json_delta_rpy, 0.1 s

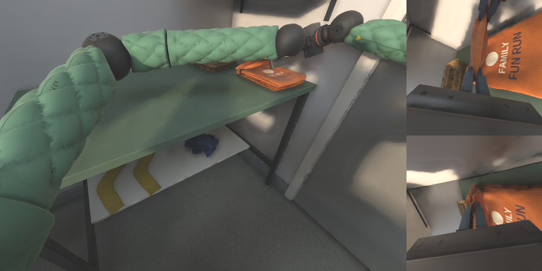R 979 -347 125, 77 40 -50, -40 -31 -86, 8. L 890 -227 123, 91 -6 -40, -40 -31 -86, 8. Base. Head 3 39. Camera 147 0 309, 77 4 -64, 5 -100 0

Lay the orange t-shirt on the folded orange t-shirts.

{"right": {"position": {"x": -3.4, "y": -2.7, "z": -2.9}, "rotation": {"roll": -0.1, "pitch": 0.6, "yaw": 0.1}, "grip": 0.04}, "left": {"position": {"x": -3.1, "y": -2.4, "z": -3.9}, "rotation": {"roll": -0.4, "pitch": 0.5, "yaw": 0.0}, "grip": 0.05}}
